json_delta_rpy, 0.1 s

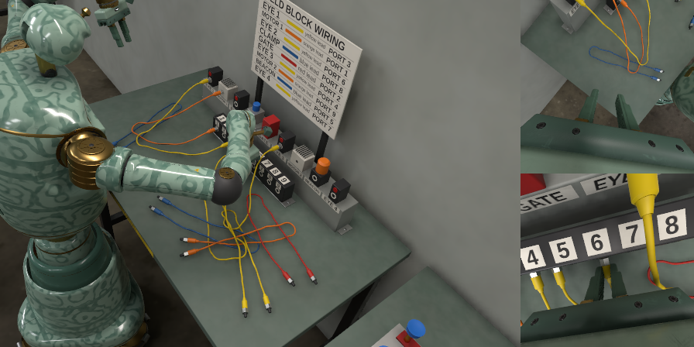R 563 -233 899, 21 0 -98, 1 -100 0, 13. L 411 311 1115, 16 -30 -94, -89 -45 -1, 32. Base. Camera -124 -1019 1937, 49 51 -71, 79 -60 12

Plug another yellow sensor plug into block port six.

{"right": {"position": {"x": -4.9, "y": 0.0, "z": -0.1}, "grip": 0.00}}
